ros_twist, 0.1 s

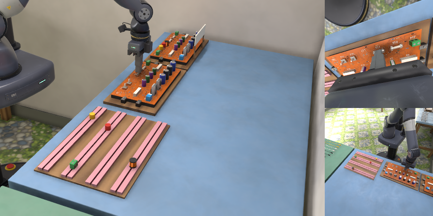R 370 384 45, 0 -1 -100, -20 98 -1, 0. Base. Camera 1107 -740 696, -41 75 -52, 85 52 6

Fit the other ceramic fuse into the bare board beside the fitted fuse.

twist: {linear: {x: 0.053, y: -0.094, z: 0.127}, angular: {x: 0.00, y: 0.00, z: 0.00}}
gripper: {position: 0.033}
cmd_vel: {linear: {x: 0.000, y: 0.000}, angular: {z: 0.00}}
